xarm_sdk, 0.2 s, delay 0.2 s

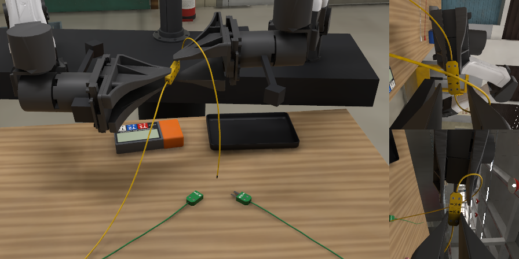R 391 25 172, 3 100 2, 14 -2 99, 15. L 370 50 176, 8 -100 -3, 15 -1 99, 35. Camera 1001 91 483, -83 -3 -55, -4 100 0
right.set_servo_cartesian([390.9, 25.0, 172.3, 88.8, -8.2, 178.3])
right.set_gripper_position(173)
left.set_servo_cartesian([369.7, 49.7, 175.9, 91.5, 8.6, 4.6])
left.set_gripper_position(393)

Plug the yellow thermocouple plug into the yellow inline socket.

right.set_servo_cartesian([390.1, 25.8, 172.6, 88.8, -8.1, 178.4])
right.set_gripper_position(60)
left.set_gripper_position(566)
